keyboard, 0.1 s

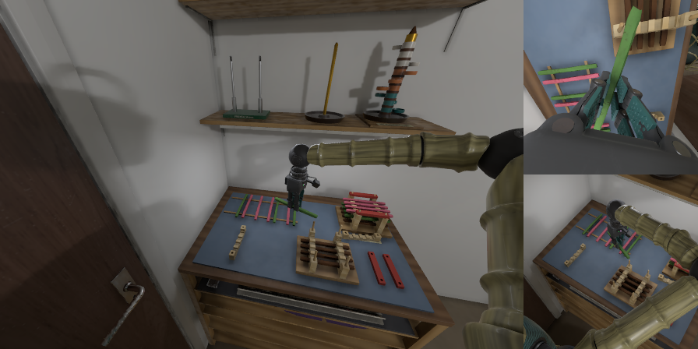R 142 496 586, 0 100 1, -59 1 -80, 13. Base. Camera 694, 0 51 86, 100 0 0

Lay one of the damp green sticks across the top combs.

> d19 r2 s12 q4 x2
